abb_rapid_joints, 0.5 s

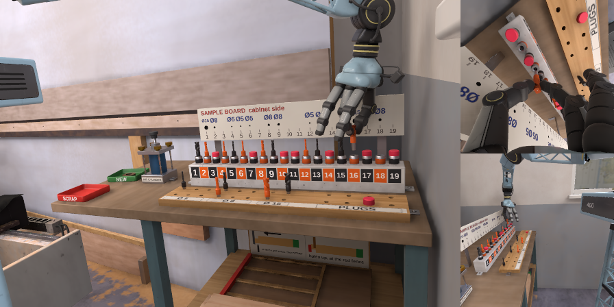R joints 44 73 -43 56 53 73 143, 503 -741 171, 10 15 -98, -67 74 4, 7, tips 0 -17 175, 30 96 176, 0 14 178, -30 94 176. Torso joints 678. Base. Camera -398 -556 311, 97 16 -20, 14 -98 -10
MoveAbsJ [43.9,73.2,-43.1,56.4,53.2,73.0,142.5], vmax, fine, tool0;
g_MoveTo 7.2;
Set_thumb [0.0,-16.9,175.0];
Set_index [30.3,96.1,175.7];
Set_middle [0.0,13.7,177.9];
Set_ring [-30.3,94.3,176.3];
Set_torso [677.6];
Set_base [0.0,0.0,0.0];

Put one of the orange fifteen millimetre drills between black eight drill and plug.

MoveAbsJ [43.8,73.4,-42.8,57.1,53.8,71.5,142.3], vmax, fine, tool0;
g_MoveTo 0.0;
Set_thumb [0.0,6.8,164.2];
Set_index [30.3,95.6,175.9];
Set_middle [0.0,-23.4,156.8];
Set_ring [-30.3,94.5,176.1];
